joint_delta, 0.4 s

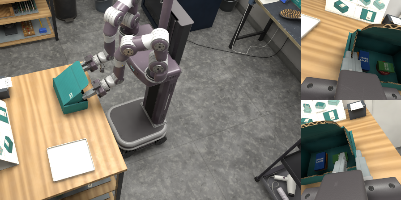R joints -29 2 94 85 32 -69 4, 431 -109 920, 92 -5 -38, -7 -100 -5, 24. L joints -28 6 95 77 29 -66 1, 456 89 913, 93 1 -37, 3 -100 5, 2. Torso joints 748. Base. Camera 761 1114 2400, -36 -47 -81, -88 45 13

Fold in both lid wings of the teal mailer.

R577404489638410479466505 L499503501497501499501501 B500500500
